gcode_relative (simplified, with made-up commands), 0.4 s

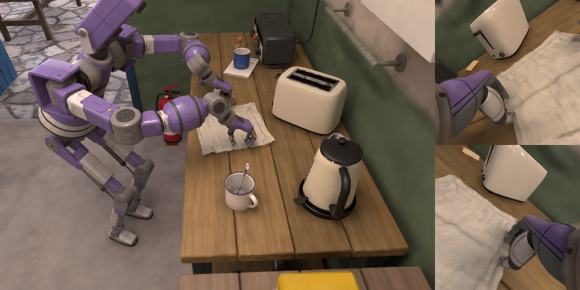R 680 -24 890, -2 -1 -100, 86 52 -2, 35, tips 15 22 124, 21 72 125, 4 73 125, -13 72 122. L 543 195 891, -1 -1 -100, -88 -48 2, 20, tips 14 -22 124, 15 -72 125, 6 -43 74, -10 -40 66. Camera 905 -933 1691, -25 71 -66, 95 32 -2

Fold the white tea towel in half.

T1 G91 G1 X0.8 Y0.3 Z-2.3 A0.0 B0.0 C0.0 S35.8
T2 G91 G1 X0.3 Y0.3 Z-2.8 A0.0 B0.2 C0.0 S20.3
